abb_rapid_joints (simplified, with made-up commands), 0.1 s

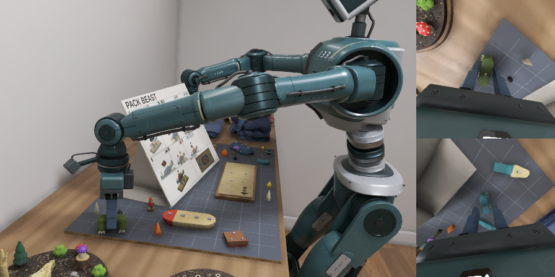R joints 87 36 -100 78 -90 77 -8, 544 -215 73, 1 0 -100, 77 -64 1, 30. L joints 85 41 -111 43 -75 70 21, 584 436 38, 1 1 -100, 35 -94 0, 33. Torso joints 411. Base. Camera 284 1174 461, 12 -95 -28, -99 -15 7
T_ROB_R: MoveAbsJ [86.5,36.2,-100.2,77.9,-90.4,76.9,-8.1], v10, fine, tool0;
T_ROB_R: g_MoveTo 29.6;
T_ROB_L: MoveAbsJ [85.0,40.8,-110.6,43.1,-75.0,70.3,21.0], v10, fine, tool0;
T_ROB_L: g_MoveTo 33.3;
Set_torso [411.3];
Set_base [0.0,0.0,0.0];

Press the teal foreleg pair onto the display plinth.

T_ROB_L: MoveAbsJ [84.9,40.6,-110.6,42.7,-75.0,70.4,20.7], v20, fine, tool0;
T_ROB_L: g_MoveTo 0.3;
